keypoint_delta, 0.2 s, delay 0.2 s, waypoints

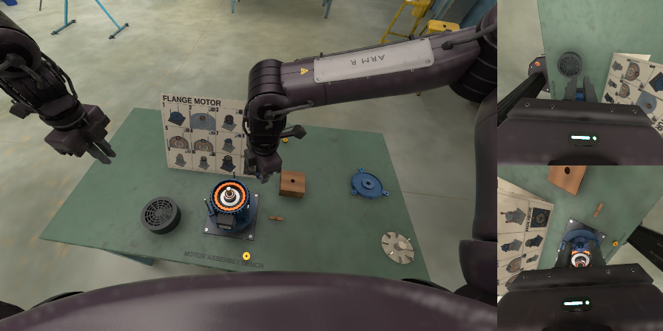R 37 476 300, 1 100 0, 37 0 -93, 32. L -359 398 302, 0 100 0, 17 0 99, 12. Base. Camera 1480, 0 82 57, 100 0 0

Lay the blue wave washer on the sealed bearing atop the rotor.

R419492475499499494498499505 L500500500 B500500500
